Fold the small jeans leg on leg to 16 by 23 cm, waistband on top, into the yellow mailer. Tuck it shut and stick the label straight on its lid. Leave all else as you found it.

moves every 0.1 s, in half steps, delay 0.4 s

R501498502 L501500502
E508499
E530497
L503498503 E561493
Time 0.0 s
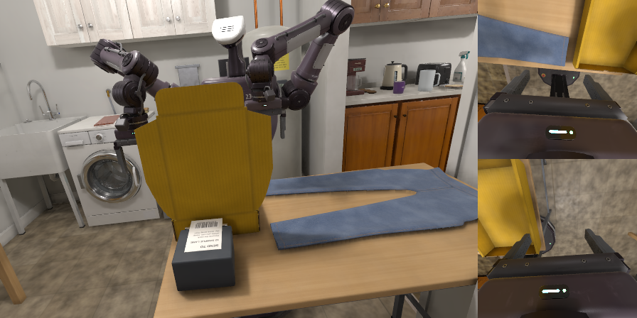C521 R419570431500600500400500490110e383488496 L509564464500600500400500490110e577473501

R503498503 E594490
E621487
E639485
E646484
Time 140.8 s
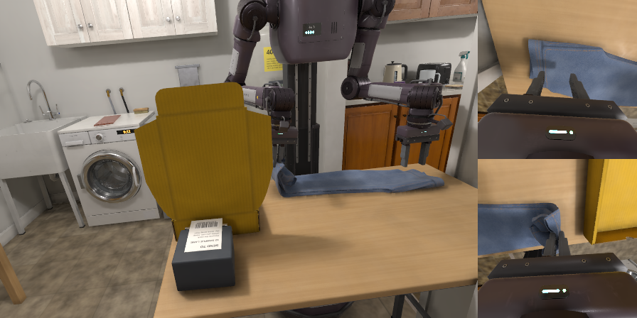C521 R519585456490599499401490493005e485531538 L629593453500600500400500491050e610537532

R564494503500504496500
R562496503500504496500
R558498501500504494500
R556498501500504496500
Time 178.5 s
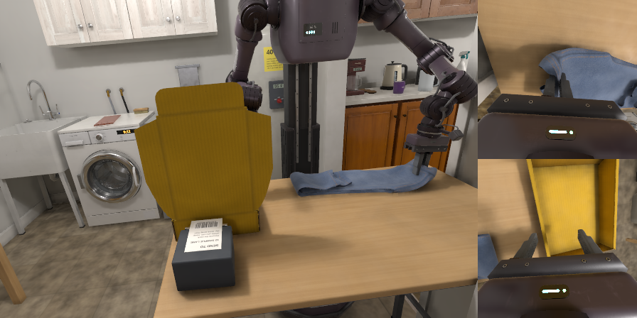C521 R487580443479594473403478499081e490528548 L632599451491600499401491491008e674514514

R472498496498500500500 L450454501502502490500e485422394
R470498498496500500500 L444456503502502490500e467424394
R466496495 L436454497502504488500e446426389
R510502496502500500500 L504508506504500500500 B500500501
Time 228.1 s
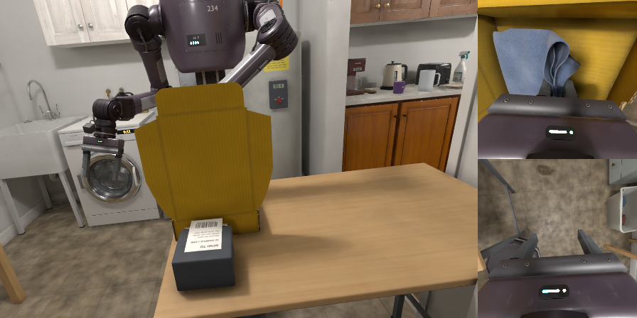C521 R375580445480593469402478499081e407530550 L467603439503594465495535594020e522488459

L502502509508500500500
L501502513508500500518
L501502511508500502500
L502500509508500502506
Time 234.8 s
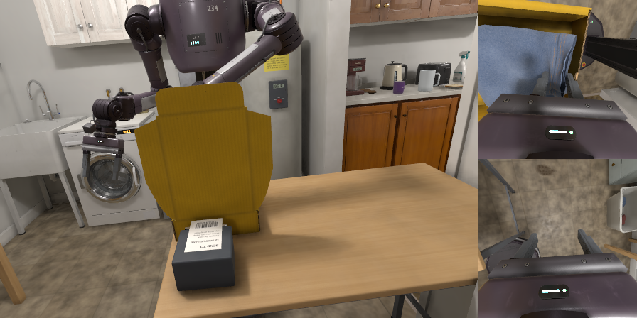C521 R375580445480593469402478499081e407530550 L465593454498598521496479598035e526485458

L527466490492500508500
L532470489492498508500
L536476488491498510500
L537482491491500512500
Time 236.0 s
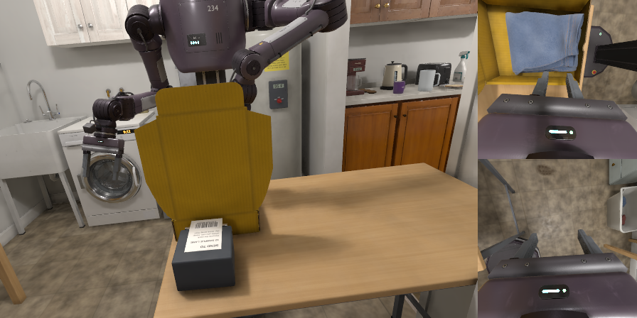C521 R376580445480593469402478499081e407530550 L484575447477597503496496600035e562473467

hold
L498500501500500500500
hold
hold
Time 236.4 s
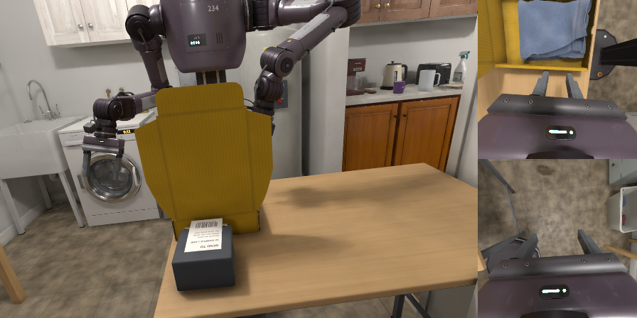C521 R376579445480593469402478499081e407531550 L497573445470595498495501600035e575470478

L500498502
hold
L498498500
L496498499
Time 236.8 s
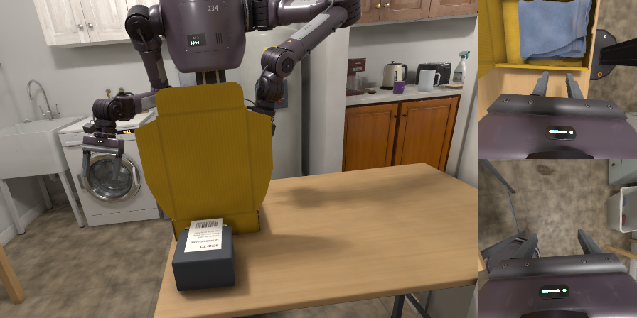C521 R376580444480593469402478499081e407531550 L497574445469595498495501600035e575470478

hold
hold
hold
L475502485493500494494
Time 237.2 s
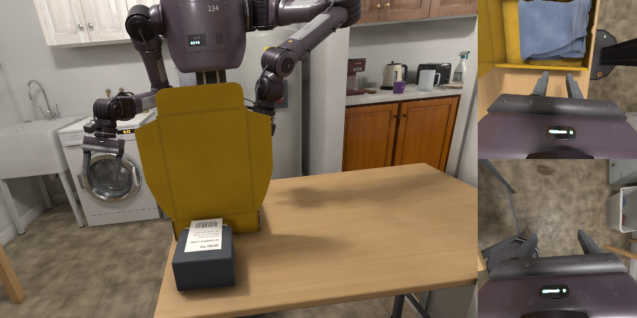C521 R376579445480593469402478499081e407530550 L497574445469595498495501600035e575470478

L450504467486498490487
L442506461484498488500
L447510464485498486479
L450514467484498488500e433506456
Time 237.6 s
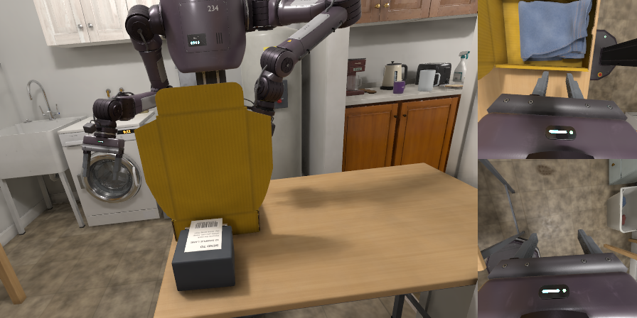C521 R376579445480593469402478499081e407530550 L496574444470595497495501600035e574470477

L456516469484498488494e435510463
L462516470484496488500e437514470
L467520473484496488493
L471520474483498487500
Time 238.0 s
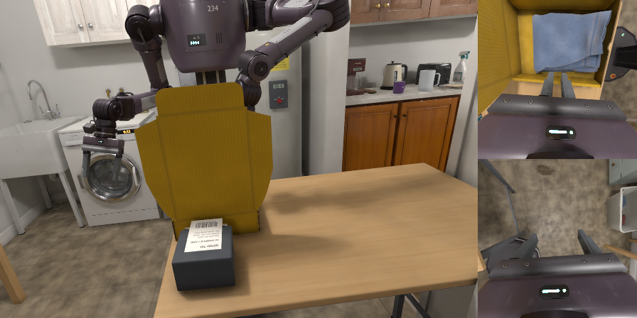C521 R375580444480593469402478499081e407530550 L484576435479597486495513599014e562473468

L475522477484498488500
L479528478486498490500
L483534479490498491500
L486542482492498490500
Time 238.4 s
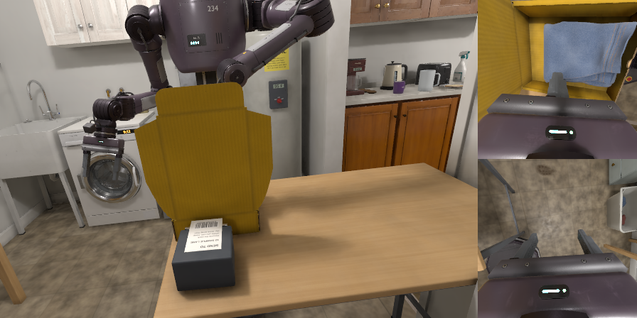C521 R376580445480593469402478499081e407531550 L475580428489596474494525597000e548475461

L488546483490498489500
L493544488490498491500
L496538493492500492500
L501530496495500495500
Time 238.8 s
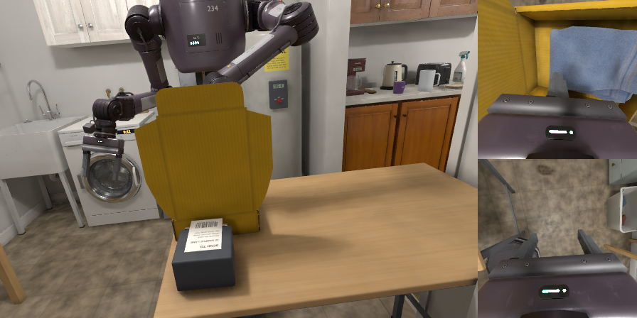C521 R375580445480593469402478499081e407531550 L471587423497594466495534594000e537481458

L502524499e481510501
L502520500498500500500
L500516500
L501512502498500501500
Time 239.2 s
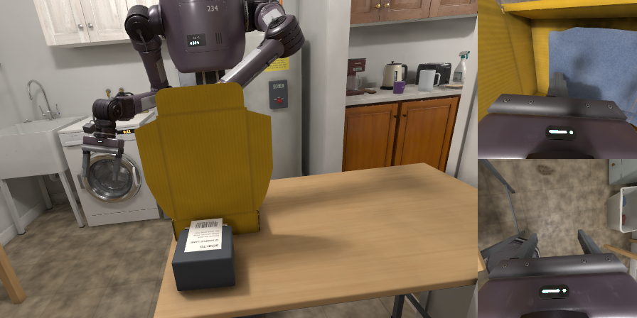C521 R375580445480593469402478499081e407531550 L469597420504592460497540592000e527487459

L502508500
hold
L502500499
L501498496
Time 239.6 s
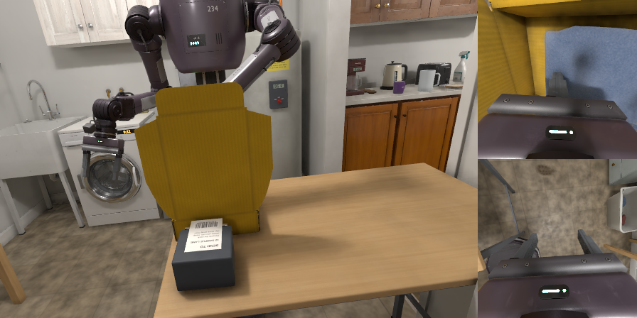C521 R375580445480593469402478499081e407531550 L469601420504591459497541591000e524490459

L501498496
L501498496
L502500492
L502500490
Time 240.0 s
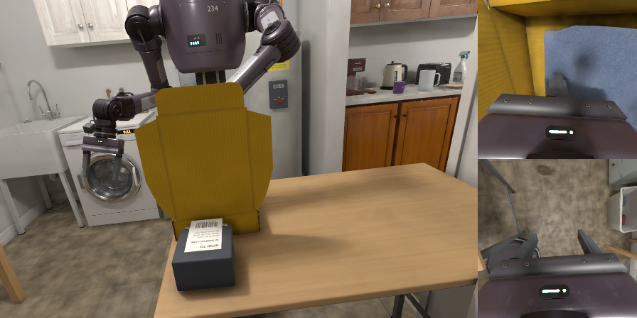C521 R375580445480593469402478499081e407531550 L469602419504591458497542591000e524490460

L502498490
L502498490
L503498488
L503500488
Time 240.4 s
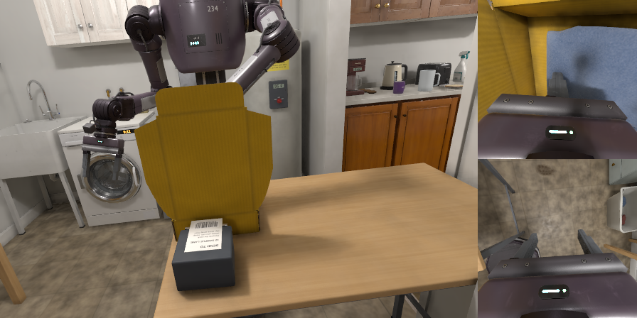C521 R375580445480593469402478499081e407531550 L469602417504591458497542591000e524490460

L503500488
L503498486
L504498484
L504498484
